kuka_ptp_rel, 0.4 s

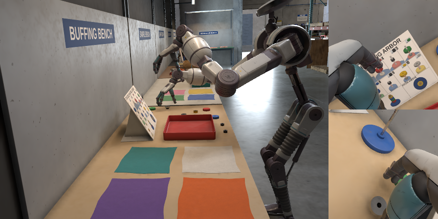R joints 60 39 -28 79 58 -66 -17, 836 -344 51, -1 -1 -100, 86 50 -1, 119, tips 21 -13 152, 30 127 154, 6 129 155. L joints 85 32 -39 106 42 -104 42, 776 151 376, 0 0 -100, -100 0 0, 119, tips 22 14 152, 30 -130 154, 6 -130 154. Torso joints 488. Base. Camera 614 2005 586, 10 -96 -24, -99 -9 -5

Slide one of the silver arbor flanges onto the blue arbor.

R: PTP_REL {A1 -0.21, A2 -0.15, A3 -0.05, A4 -0.34, A5 -0.07, A6 0.40, A7 -0.26}
R: GRIP(89.7)
R: SET_thumb({thumb_x -0.3, thumb_y 11.6, thumb_z 0.7})
R: SET_index({index_x -0.1, index_y -14.3, index_z 0.1})
R: SET_middle({middle_x 0.0, middle_y -13.3, middle_z 0.6})
